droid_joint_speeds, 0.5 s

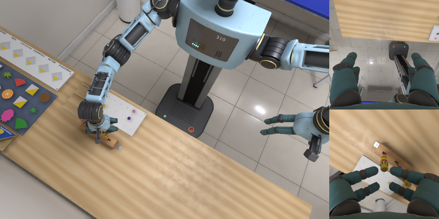R joints 56 24 -37 68 45 -107 77, 581 -244 169, 0 0 -100, 57 -82 0, 19, tips 19 -18 109, 19 18 109, -19 17 109, -19 -17 109. L joints 164 53 -137 89 128 -110 116, 404 341 518, 0 0 -100, 0 -100 0, 112, tips 19 66 131, 19 -66 131, -19 -66 131, -19 66 131. Torso joints 770. Base. Camera 716 68 1078, -36 -12 -93, -47 88 6

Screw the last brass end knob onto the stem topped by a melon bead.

[0.23, -0.01, -0.28, -0.31, 0.19, 0.16, -2.11, 0.83, 0.000, 0.000, 0.000, 0.000, 0.000, 0.000, 0.000, 0.000, 0.000, 0.000, 0.000, 0.000, 0.00, 0.00, 0.00, 0.00, 0.00, 0.00, 0.00, 0.00, 0.000, 0.000, 0.000, 0.000, 0.000, 0.000, 0.000, 0.000, 0.000, 0.000, 0.000, 0.000, 0.000, 0.000, 0.000, 0.000]
